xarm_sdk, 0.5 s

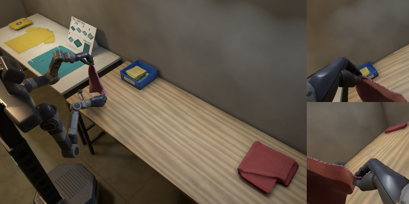R 539 -90 987, 81 44 -40, 50 -86 7, 0, tips 15 37 125, 22 51 126, 5 50 125, -13 47 122, -28 49 109. L 577 23 1204, 39 -24 -89, -91 5 -41, 0, tips 15 -42 125, 20 -54 127, 3 -53 127, -12 -47 122, -28 -49 109. Base. Camera -231 -1402 2305, 50 51 -69, 67 -74 -6
right.set_servo_cartesian([539.2, -90.1, 987.4, 170.6, -66.4, 38.5])
right.set_gripper_position(0)
right.move_thumb(15.5, 37.3, 125.5)
right.move_index(21.9, 51.1, 125.9)
right.move_middle(4.8, 49.8, 125.3)
right.move_ring(-12.9, 47.1, 121.7)
right.move_little(-27.7, 49.2, 109.4)
left.set_servo_cartesian([577.1, 22.6, 1204.0, -155.3, -11.4, -98.4])
left.set_gripper_position(0)
left.move_thumb(14.8, -41.8, 125.0)
left.move_index(20.4, -53.9, 126.6)
left.move_middle(3.3, -53.4, 126.6)
left.move_ring(-12.5, -47.1, 121.8)
left.move_little(-27.9, -49.0, 109.4)
base.move(0.0, 0.0, 0.0)

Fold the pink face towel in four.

right.set_servo_cartesian([528.0, -102.7, 1010.8, 165.3, -55.4, 54.2])
right.move_thumb(19.3, 73.1, 108.4)
right.move_index(18.7, 31.2, 116.9)
right.move_middle(4.9, 41.3, 121.0)
right.move_little(-27.6, 49.2, 109.4)
left.set_servo_cartesian([556.8, 54.9, 1195.2, -154.7, -18.0, -100.8])
left.move_thumb(18.7, -75.1, 108.5)
left.move_index(19.4, -32.9, 117.2)
left.move_middle(4.7, -41.5, 120.6)
left.move_ring(-12.4, -47.3, 121.6)
